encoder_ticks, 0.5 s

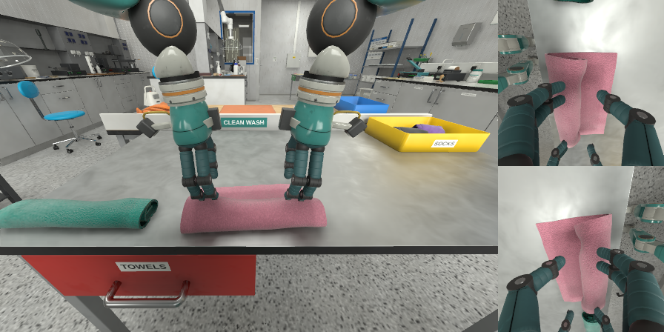R joints 108 42 -114 96 106 -48 -115, 468 -82 874, 4 10 -99, -100 0 -4, 46, tips 0 -32 146, 12 31 147, -12 31 147. L joints 106 42 -110 95 105 -50 -114, 469 74 873, 3 -11 -99, 100 0 3, 46, tips 0 32 146, 12 -31 147, -12 -31 147. Torso joints 483. Base. Head 0 30. Camera 199 0 1064, 87 0 -50, 0 -100 0
3282,2531,750,3138,3255,1502,742,46,0,-32,146,12,31,147,-12,31,147,3254,2530,792,3125,3241,1475,749,46,0,32,146,12,-31,147,-12,-31,147,483,0,0,2048,2048,2390

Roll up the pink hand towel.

3295,2532,740,3148,3255,1512,749,46,0,-32,146,12,32,147,-12,31,147,3261,2534,790,3136,3234,1478,759,46,0,33,146,12,-31,147,-12,-31,147,483,0,0,2048,2048,2390
